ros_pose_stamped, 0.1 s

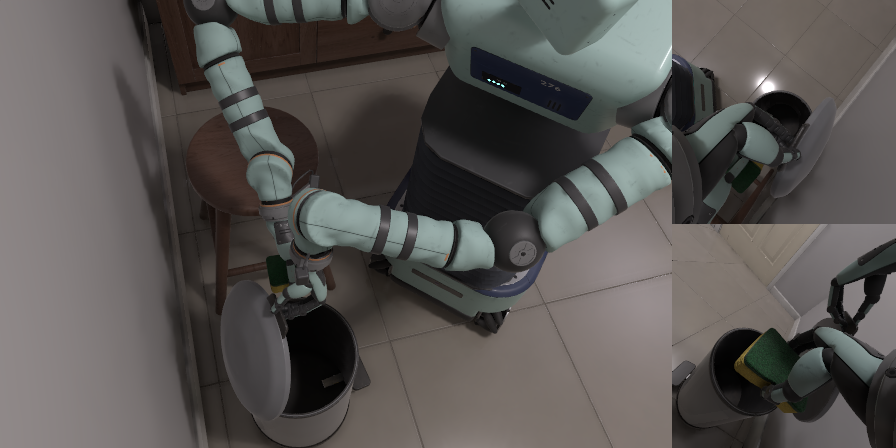R 513 -231 500, 10 9 -99, 71 69 13, 51, tips 12 8 104, 18 71 105, 3 72 105. L 624 -180 591, 62 -46 -63, 28 -62 73, 4, tips 13 -27 105, 18 -45 106, 3 -42 105. Camera 907 47 1483, -45 -23 -86, -51 86 4
right_pose: {position: {x: 0.5134, y: -0.2311, z: 0.5004}, orientation: {x: 0.390, y: 0.918, z: 0.061, w: 0.028}}
right_gripper: {position: 0.0506}
right_thumb: {thumb_x: 0.0125, thumb_y: 0.0084, thumb_z: 0.1044}
right_index: {index_x: 0.0176, index_y: 0.0712, index_z: 0.1053}
right_middle: {middle_x: 0.0035, middle_y: 0.0720, middle_z: 0.1055}
left_pose: {position: {x: 0.6237, y: -0.1803, z: 0.5914}, orientation: {x: 0.864, y: 0.263, z: 0.256, w: 0.345}}
left_gripper: {position: 0.0041}
left_thumb: {thumb_x: 0.0134, thumb_y: -0.0268, thumb_z: 0.1054}
left_index: {index_x: 0.0177, index_y: -0.0453, index_z: 0.1057}
left_middle: {middle_x: 0.0034, middle_y: -0.0419, middle_z: 0.1047}

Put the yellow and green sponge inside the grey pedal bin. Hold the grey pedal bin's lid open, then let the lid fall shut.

right_pose: {position: {x: 0.5412, y: -0.1911, z: 0.4800}, orientation: {x: 0.408, y: 0.910, z: 0.071, w: 0.032}}
right_gripper: {position: 0.0355}
right_thumb: {thumb_x: 0.0127, thumb_y: 0.0126, thumb_z: 0.1042}
right_index: {index_x: 0.0177, index_y: 0.0682, index_z: 0.1053}
right_middle: {middle_x: 0.0035, middle_y: 0.0706, middle_z: 0.1050}
left_pose: {position: {x: 0.6235, y: -0.1798, z: 0.5912}, orientation: {x: 0.863, y: 0.262, z: 0.257, w: 0.346}}
left_gripper: {position: 0.0000}
left_thumb: {thumb_x: 0.0132, thumb_y: -0.0337, thumb_z: 0.1033}
left_index: {index_x: 0.0179, index_y: -0.0401, index_z: 0.1044}
left_middle: {middle_x: 0.0036, middle_y: -0.0415, middle_z: 0.1047}
